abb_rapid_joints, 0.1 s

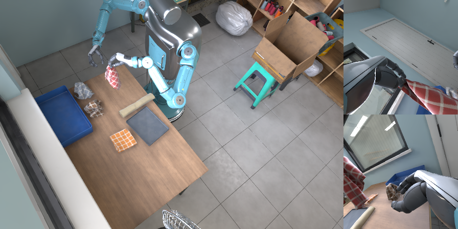R joints 61 68 -80 109 21 10 118, 506 -164 161, 3 94 -34, 100 0 9, 33, tips 15 23 124, 21 71 126, 4 71 125. L joints 69 39 -45 132 34 -60 30, 518 47 366, 62 -34 -71, -45 58 -68, 0, tips 15 -50 122, 23 -60 125, 4 -44 122. Torso joints 255. Base. Camera 933 908 1505, -39 -31 -87, -78 61 13
T_ROB_R: MoveAbsJ [60.7,68.1,-79.7,108.5,21.2,10.0,117.6], vmax, fine, tool0;
T_ROB_R: g_MoveTo 32.7;
T_ROB_R: Set_thumb [15.0,23.0,124.1];
T_ROB_R: Set_index [21.0,70.8,125.6];
T_ROB_R: Set_middle [4.4,70.5,125.1];
T_ROB_L: MoveAbsJ [69.3,38.7,-45.2,132.4,34.2,-60.1,30.3], vmax, fine, tool0;
T_ROB_L: g_MoveTo 0.0;
T_ROB_L: Set_thumb [15.3,-50.0,121.9];
T_ROB_L: Set_index [22.5,-60.1,124.9];
T_ROB_L: Set_middle [4.2,-44.1,121.5];
Set_torso [255.0];
Set_base [0.0,0.0,0.0];

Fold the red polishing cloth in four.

T_ROB_R: Set_thumb [14.9,23.0,124.1];
T_ROB_R: Set_index [20.9,70.6,125.6];
T_ROB_R: Set_middle [4.4,70.9,125.7];
T_ROB_L: MoveAbsJ [72.4,43.0,-46.3,128.6,48.3,-51.8,19.4], vmax, fine, tool0;
T_ROB_L: Set_thumb [17.9,-68.6,112.0];
T_ROB_L: Set_index [20.1,-44.6,118.7];
T_ROB_L: Set_middle [4.7,-42.2,120.9];
